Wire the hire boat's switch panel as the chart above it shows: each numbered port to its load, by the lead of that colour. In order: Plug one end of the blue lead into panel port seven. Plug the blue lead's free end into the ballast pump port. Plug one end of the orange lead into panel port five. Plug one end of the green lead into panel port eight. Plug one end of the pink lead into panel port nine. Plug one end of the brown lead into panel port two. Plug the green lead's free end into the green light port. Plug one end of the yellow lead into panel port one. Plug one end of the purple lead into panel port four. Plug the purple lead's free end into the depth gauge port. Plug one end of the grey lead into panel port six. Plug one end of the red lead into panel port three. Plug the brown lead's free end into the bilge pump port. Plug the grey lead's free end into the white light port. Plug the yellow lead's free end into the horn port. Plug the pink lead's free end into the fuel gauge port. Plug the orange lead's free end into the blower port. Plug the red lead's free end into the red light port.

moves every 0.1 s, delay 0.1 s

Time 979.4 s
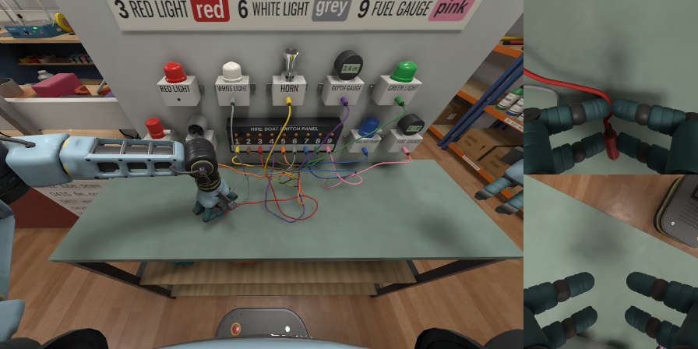C548 R628583306500600499410499457026t519479609i519521609m481521609r481480609e628556235 L468617321500600500435500424000t519507608i519492608m481489608r481512608e401541291 E500548

L523454484500463500500
L521460490500452500500
L519466495499444500500
L516471499500438499500e516479502
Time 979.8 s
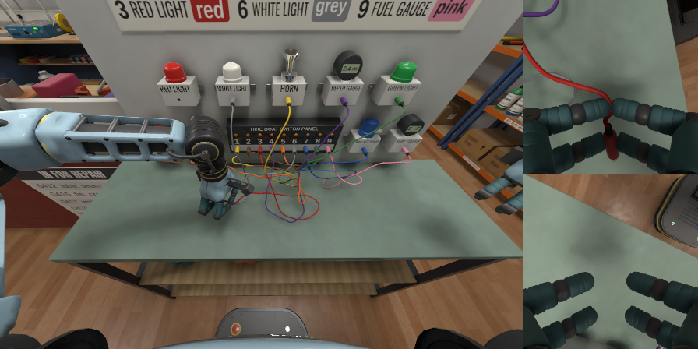C548 R628583306500600499410499457026t519479609i519521609m481521609r481480609e628556235 L476601316500600501470501405000t519507608i519492608m481489608r481512608e405533291 E500548

L514473500500435499500e515478500
L512473500500434499500e514478498
L510474500500434500500e512480497
L506477500500434500500e510481496
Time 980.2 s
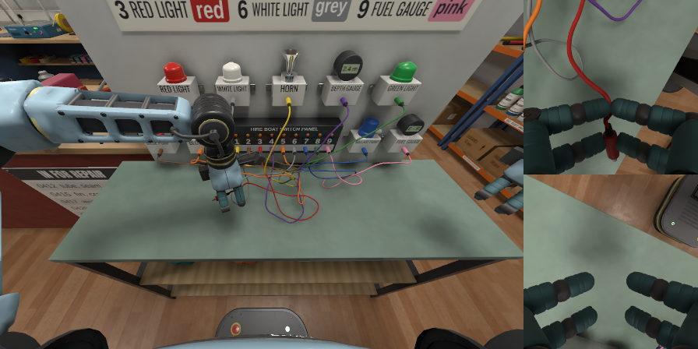C548 R628583306500600499410499457026t519479609i519521609m481521609r481480609e628556235 L481593316500600500534501406000t519507608i519492608m481489608r481512608e410526291 E500548

L503481501500434500500e507482494
L498486502500434500500e504483493
L496489502501434500500e502485492
L494491501501434500500e501485491
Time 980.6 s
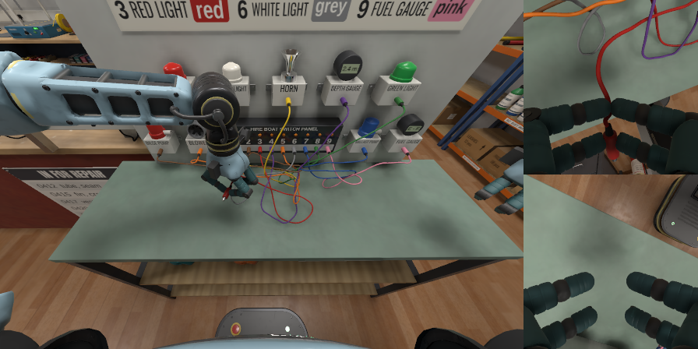C548 R628583306500600499410499457026t519479609i519521609m481521609r481480609e628556235 L483585317500600500594500466000t519507608i519493608m481489608r481512608e412519289 E500548

L494491499501434500500e501485490
L494491497500434500500e502483489
L495491495500434500500e503483488
L495491494500434500500e503482487
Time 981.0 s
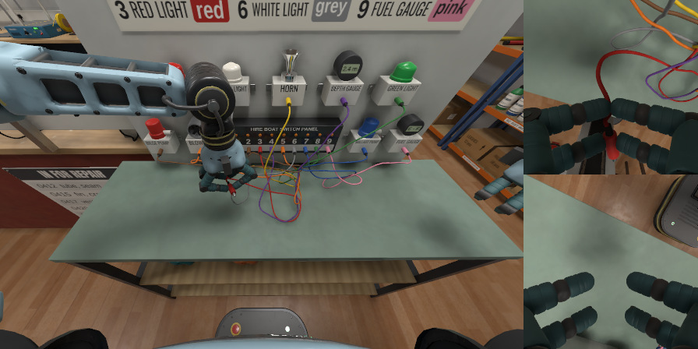C548 R628583306500600499410499457026t519479609i519521609m481521609r481480609e628556235 L481582317500600500594500533000t519507608i519493608m481489608r481512608e412514286 E500548

L494491493500434500500e503482485
L493490493500434500500
L492490493500433500500
L492490493500433500500
